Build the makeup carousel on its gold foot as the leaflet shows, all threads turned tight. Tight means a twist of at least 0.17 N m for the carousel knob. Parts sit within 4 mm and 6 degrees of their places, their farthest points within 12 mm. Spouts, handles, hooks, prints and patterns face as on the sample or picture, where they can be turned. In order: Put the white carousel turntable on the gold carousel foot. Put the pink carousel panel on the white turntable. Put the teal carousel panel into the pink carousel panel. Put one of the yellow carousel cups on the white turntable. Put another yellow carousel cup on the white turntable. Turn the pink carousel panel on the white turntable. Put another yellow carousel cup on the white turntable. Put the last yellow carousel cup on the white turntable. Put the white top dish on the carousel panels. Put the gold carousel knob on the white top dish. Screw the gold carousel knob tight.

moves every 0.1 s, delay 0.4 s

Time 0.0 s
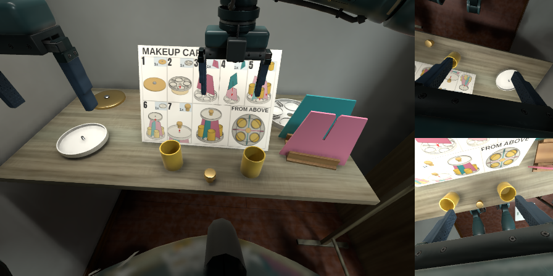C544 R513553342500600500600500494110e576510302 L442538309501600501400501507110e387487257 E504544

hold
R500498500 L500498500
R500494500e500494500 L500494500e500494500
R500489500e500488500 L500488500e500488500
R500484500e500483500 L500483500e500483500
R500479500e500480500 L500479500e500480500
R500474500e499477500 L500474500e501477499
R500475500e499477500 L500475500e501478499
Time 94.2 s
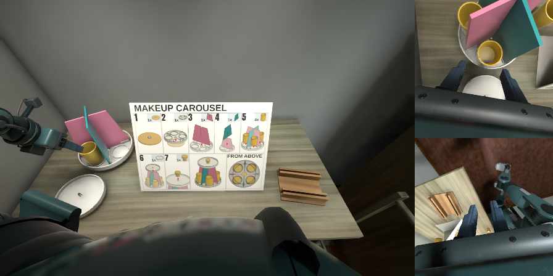C548 R612588268475597501493499400025e630537193 L391608342506592539599500485064e371541249 E519548

L501490512495483499500
L501492512495483499500
L502493511494483499500
L502493512495483498500
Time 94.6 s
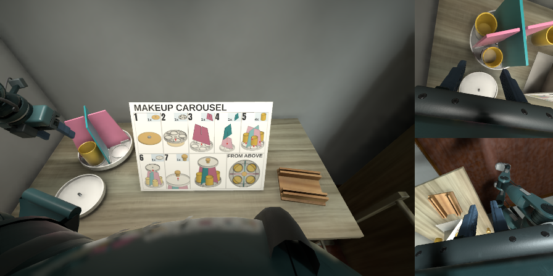C548 R612587268475597501493499400025e630537193 L389597344497595531599499511064e370540253 E519548

L502492512495483498500
L502492512495483498500
L503492511495483497500
L503492511495483497500
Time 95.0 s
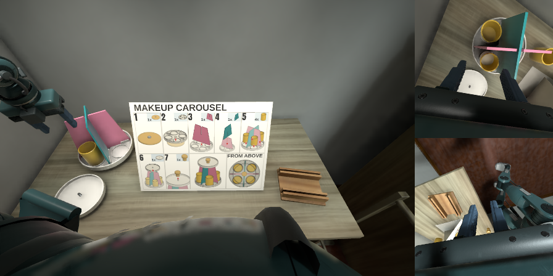C548 R612587268475597501493499400025e630537193 L390593349492597522593499536064e371539264 E519548

L503492512496483497500
L504494512496483496500
L505495512496483496500
L509501512497484497500
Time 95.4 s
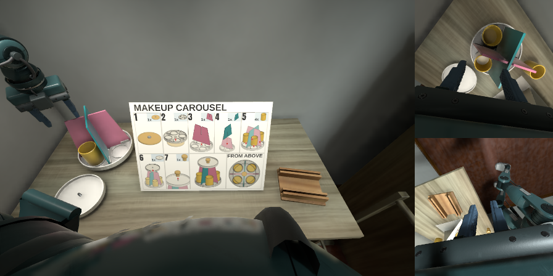C548 R612587268475597501493499400025e630537193 L391590354492599513580499559064e373537274 E519548

L514510512497484497500
L516518511497486496500
L514523509498489497500
L510525506499493498500
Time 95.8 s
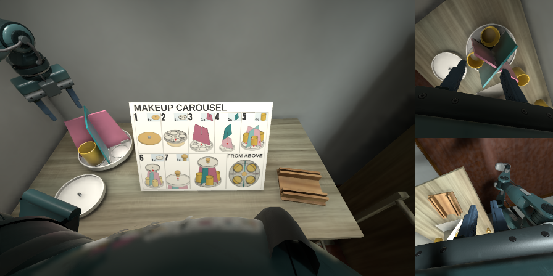C548 R612587268475597501493499400025e630537193 L394587360496600505563499578064e376537283 E519548

L505523503500497499500
L501516501501504500500
L500507500501513500500
L500502500500522500500
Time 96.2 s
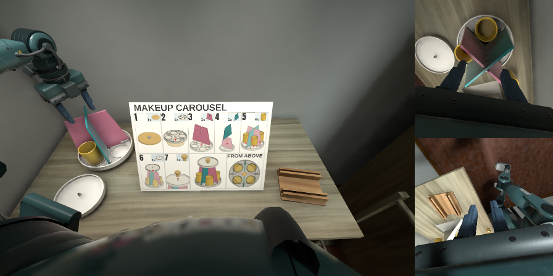C548 R612587268475597501493499400025e630537192 L400596364500600500546499589064e379537290 E519548

L500500500500527500500
L500500500500532500500
L500500500500537500500
L500500500500542500500
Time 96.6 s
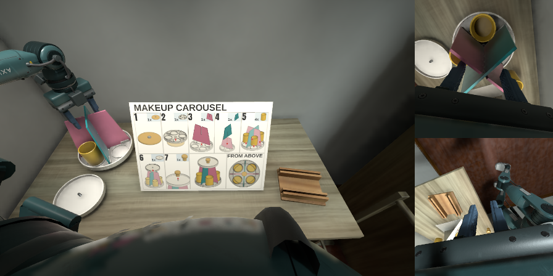C548 R612587268475597501493499400025e630537193 L401602364501600501556499583064e380538292 E519548

L500500500500547500500
L500500500500548500500
L500500500500549500500
L500500500500549500500e499497500
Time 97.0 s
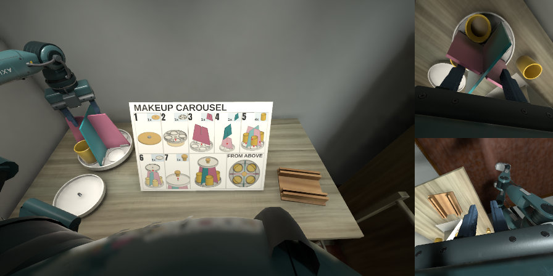C548 R612587268475597501493499400025e630537193 L401602364501600500589499545064e380538292 E519548

Re500501500 L500500500501550499500
L500500500501550499500e499499500
L500500500500549500500
L500500501500550500500
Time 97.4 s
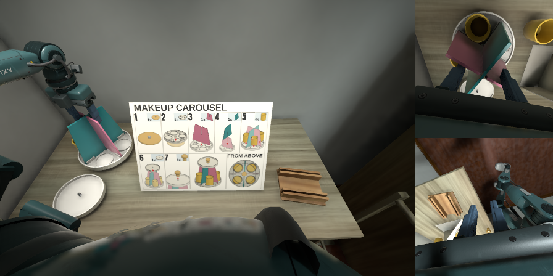C548 R612587268475597501493499400025e630538193 L401602364501600500597499475064e380538292 E519548

L500500500500550500500
L500500500501550500500
L500500500501549500500
L500500500500546500500
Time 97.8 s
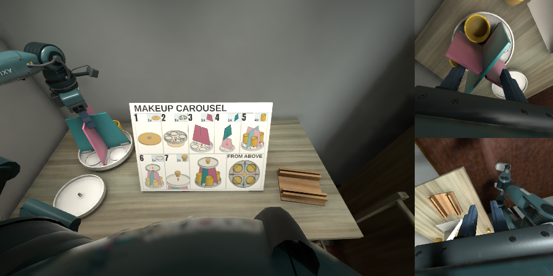C548 R612588268475597501493499400025e630537193 L401602364501600500554500416064e380538292 E519548

L500500500500541500500
L500500500500534500500
L500500500500527500500
hold
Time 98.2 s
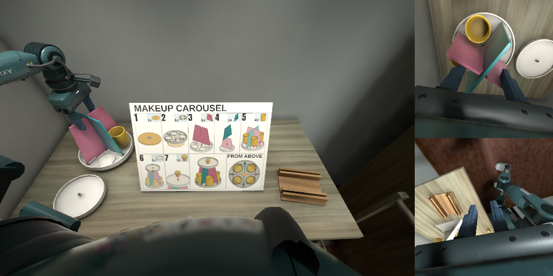C548 R612588268475597501493499400025e630537193 L401602364501600501484501401064e380538292 E519548

L500500500500497500500
L500500500500491500500
L500500500500494500500
hold
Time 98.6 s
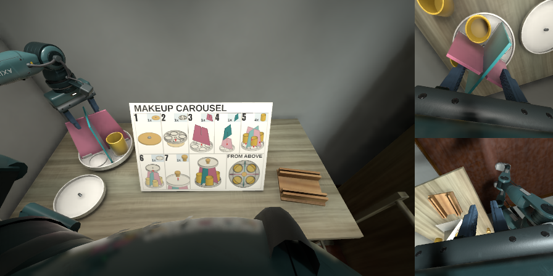C548 R612588268475597501493499400025e630537193 L401602365501600501442501419064e380538292 E519548

hold
L500491500
L502481500500499500500
L509477501500497499500
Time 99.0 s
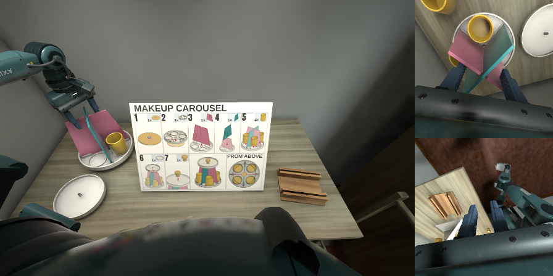C548 R612588268475597501493499400025e630537193 L401602365501600501448501414064e380538292 E519548

L517479502499494498500
L528487504498489497500
L536496507497485496510
L541507511497484494500
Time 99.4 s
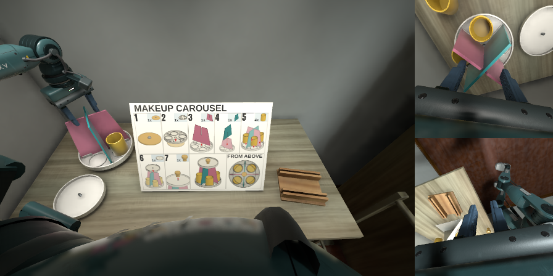C548 R612588268475597501493499400025e630537193 L401597364501600501450501414064e380538292 E519548

L542516514498483494500
L539523515499483494500
L534527515499482494500
L526531515500482494500
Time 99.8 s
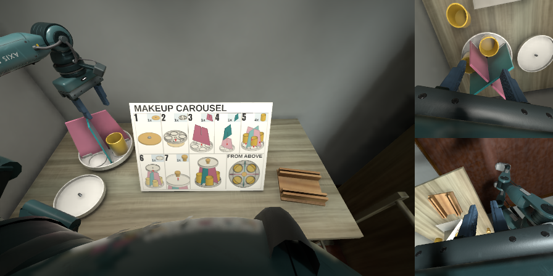C548 R612588268475597501493499400025e630537193 L415592367507600498466501406069e382538296 E519548

L520534515500483494500
L515535514500483494500
L513533513501484494500
L510526510501488495500e507507506
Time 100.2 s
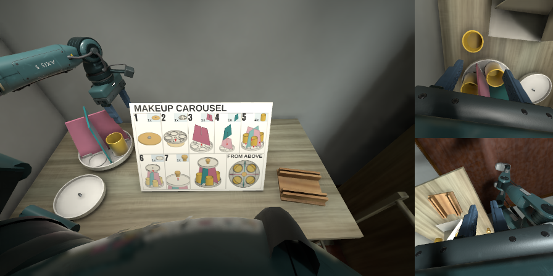C548 R612588268475597501493499400025e630537193 L431603373517599499492500400074e389541305 E519548

L507518507501492497500
L503509504501495499500
hold
L500500500
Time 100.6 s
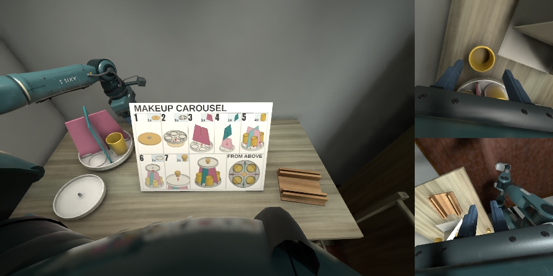C548 R612588268475597501493499400025e630537192 L437618379525597503516499401074e394547309 E519548

hold
L500501500
L501506499
L502512498
L502518499
